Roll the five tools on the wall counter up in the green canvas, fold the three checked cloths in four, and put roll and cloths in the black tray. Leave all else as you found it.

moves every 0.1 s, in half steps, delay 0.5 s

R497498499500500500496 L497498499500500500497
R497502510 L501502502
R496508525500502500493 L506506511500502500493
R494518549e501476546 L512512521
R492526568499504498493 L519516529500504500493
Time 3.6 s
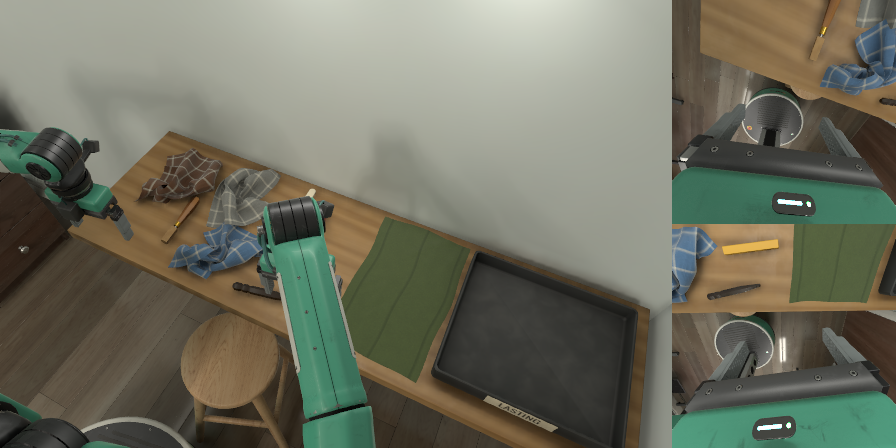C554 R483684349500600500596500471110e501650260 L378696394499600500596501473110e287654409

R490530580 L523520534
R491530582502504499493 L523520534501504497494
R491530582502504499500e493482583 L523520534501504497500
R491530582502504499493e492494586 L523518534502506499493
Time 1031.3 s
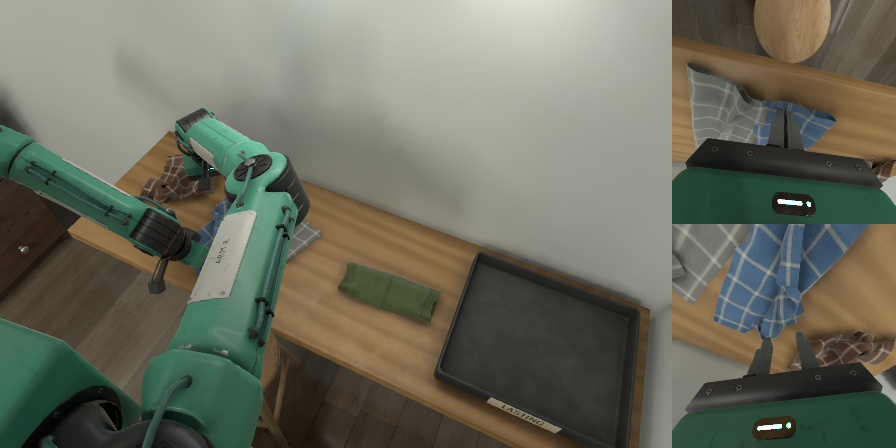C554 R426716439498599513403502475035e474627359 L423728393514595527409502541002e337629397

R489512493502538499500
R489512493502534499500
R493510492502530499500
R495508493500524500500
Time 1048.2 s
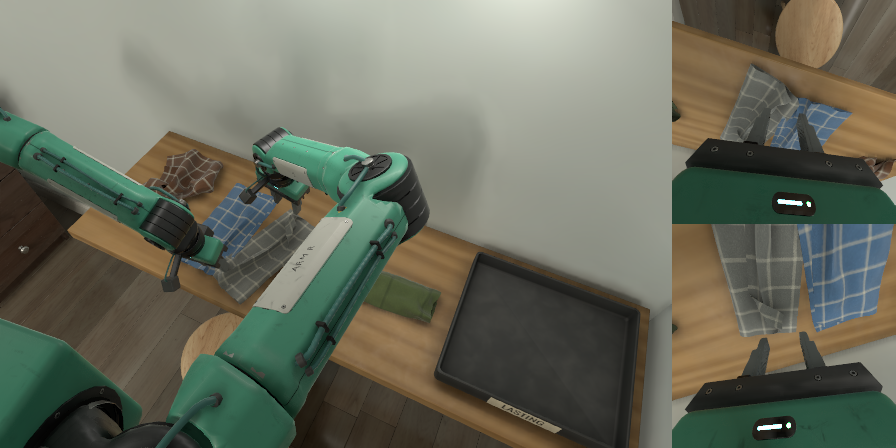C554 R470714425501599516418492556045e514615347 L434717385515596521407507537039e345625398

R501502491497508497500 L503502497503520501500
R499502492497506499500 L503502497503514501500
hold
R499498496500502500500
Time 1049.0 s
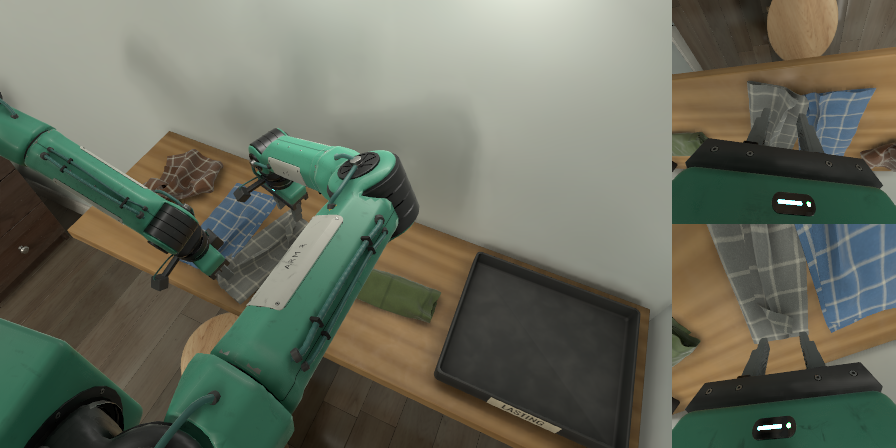C554 R471716422507599507427500569045e511616349 L437719384519596519428501569039e349622399

R499498496500484500500
R497500497500474500500 L501500497
R497502497498468501496 L501502497498500501500
R497502497498464501500
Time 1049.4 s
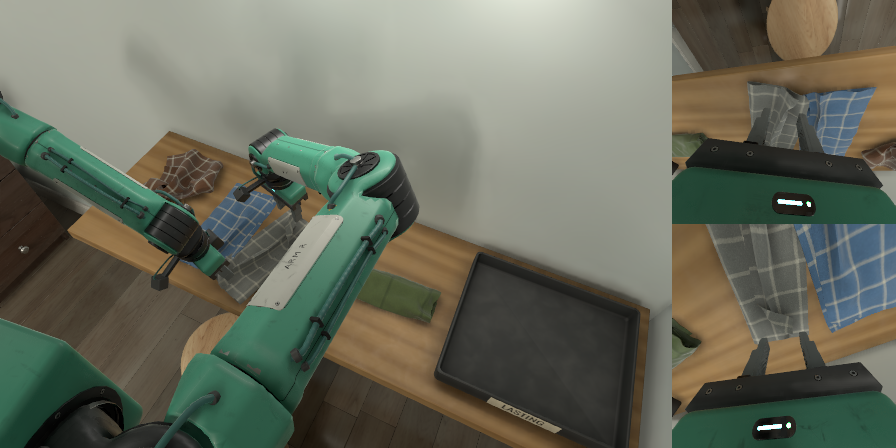C554 R471716422507599507428500569045e511616349 L437719384519596519428501569036e349622399

R499504496498462501500 L499502498499500503496
R499504496498462501500 L499504498499500503500
R499506496498464501497 L499506498499500503500
R499508498500464500500 L500508500
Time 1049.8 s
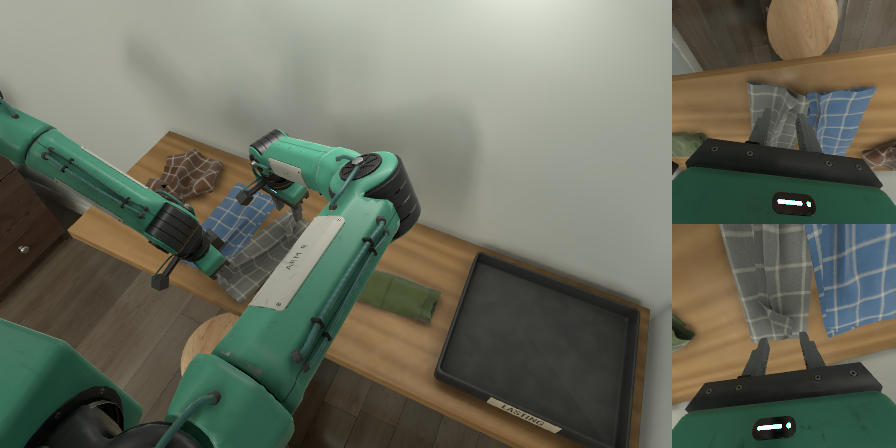C554 R470717422506599508419500558045e512616348 L437719384519596519428501569036e349622399

R497510497500464500500 L499508498498500501500
R497510497498462501500 L499508498498500501500
R499510496497462499496 L499510498499500503496
R499512498498464501500 L499510498
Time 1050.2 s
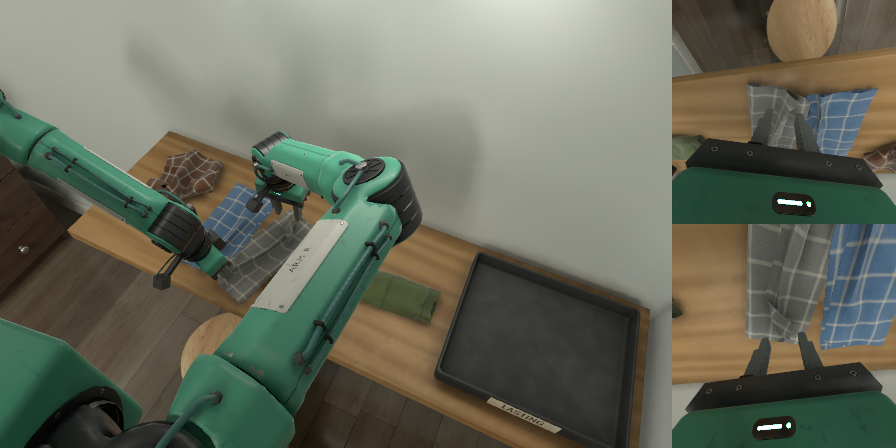C554 R470718421503600508406500534038e512617348 L438720384518597518428501569032e350622399

R499514498498466501500e492514501 L499512498498500501500
R499518496500476500500 L499516498
R499522496500488500500 L497518499
R499526498500496500500 L499520496
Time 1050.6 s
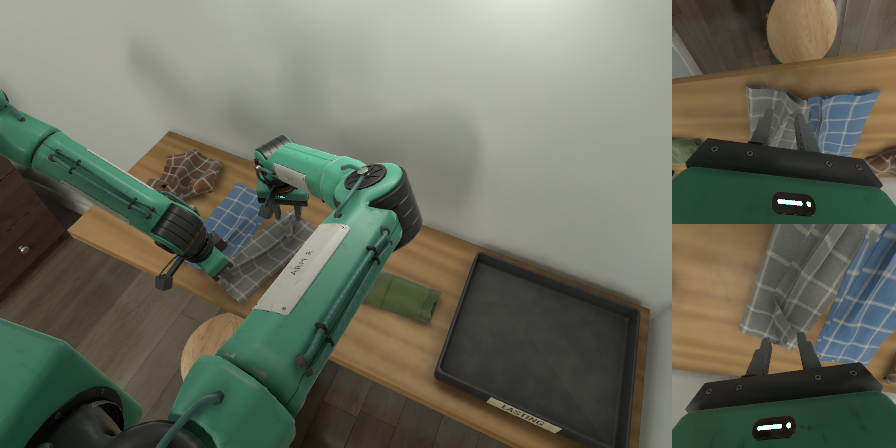C554 R469720421501600507400500508034e513620347 L438723384517597516428501569032e350623399

R499528498 L499522498
R499522498 L499520498
R499516496 L499514498
hold
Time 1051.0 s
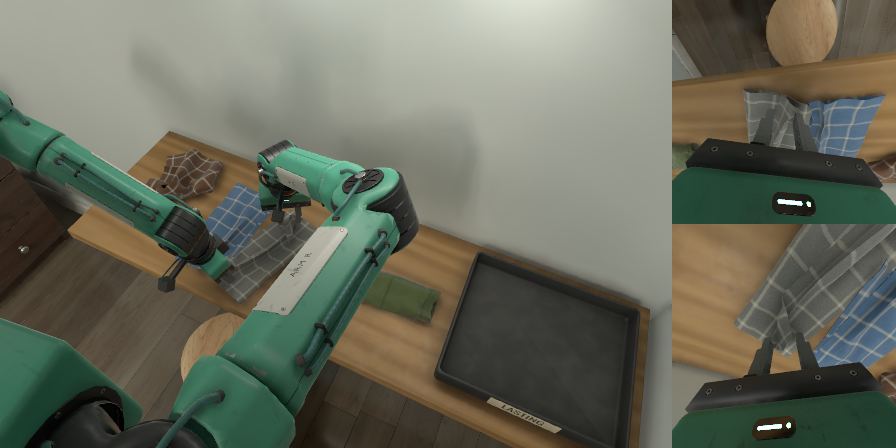C554 R469724421499600507401500487034e512622347 L438726384516597515428501569028e351625398

R499500498
hold
R499498498
R499498498500500500493 L499498498501500502493
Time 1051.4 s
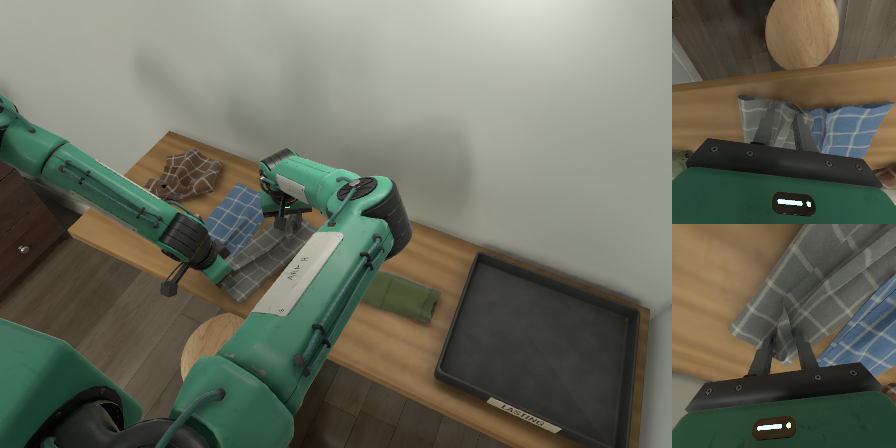C554 R469730421499600507401500486034e510627348 L438731384516597515428501569028e352629397

L499500498
L499500498500500500500
L499500498
hold
R499498498500500500492 L499500498500500500495
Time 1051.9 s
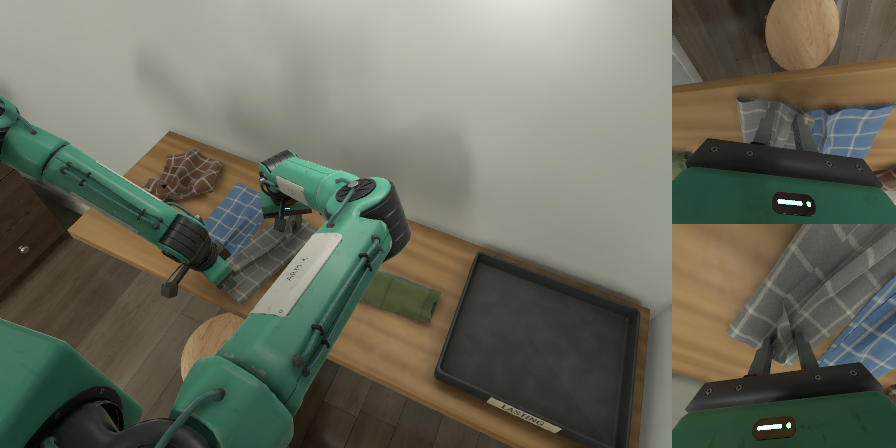C554 R469730421499600507401500486034e510627348 L438731384516597515428501569028e352629397

hold
hold
hold
R499498496500500500494 L499498498500500500494
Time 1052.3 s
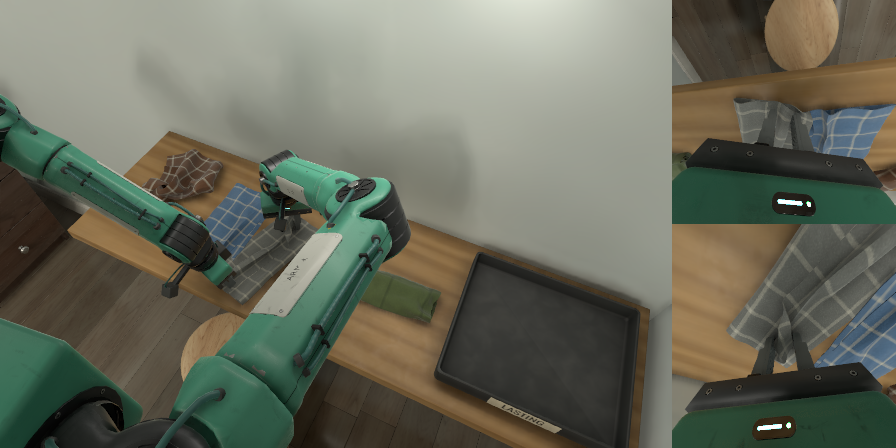C554 R469730421499600507401500486027e510627348 L438731384516598515428501569021e352629397

hold
hold
hold
R499496498502500499493 L499500498500500500495
R499498498502500499493 L499500498500500500495
